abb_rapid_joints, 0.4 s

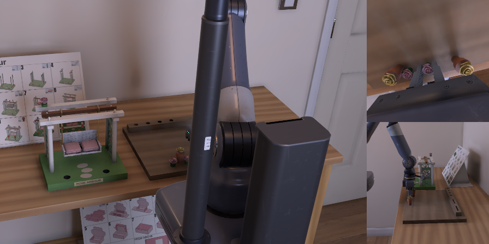R joints 13 50 105 0 25 -14, 424 -83 36, 0 0 -100, 1 -100 0, 25. Torso joints 567. Base. Camera -956 584 1021, 80 -34 -49, -35 -93 8
MoveAbsJ [12.9,50.3,105.1,0.1,24.6,-13.7], vmax, fine, tool0;
g_MoveTo 24.7;
Set_torso [567.5];
Set_base [0.0,0.0,0.0];

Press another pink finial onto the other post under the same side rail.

MoveAbsJ [12.8,49.5,105.3,0.1,25.3,-13.6], vmax, fine, tool0;
g_MoveTo 1.4;
Set_base [0.2,-0.1,0.0];
